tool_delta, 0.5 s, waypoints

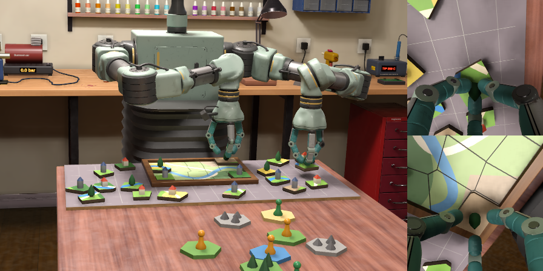R 83 495 1908, 0 100 0, -19 0 98, 35, tips 0 -26 146, 22 12 146, -22 12 146. L 304 492 1826, 0 100 0, 84 0 54, 11, tips 0 13 146, 12 -7 146, -12 -7 146. Base. Camera 1299, 1 23 97, 100 -3 0

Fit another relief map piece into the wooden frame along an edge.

R564497477500500499501t500500500i501500501m500500500 L531399468500500566489t500494497i493504496m507505496 B500500500
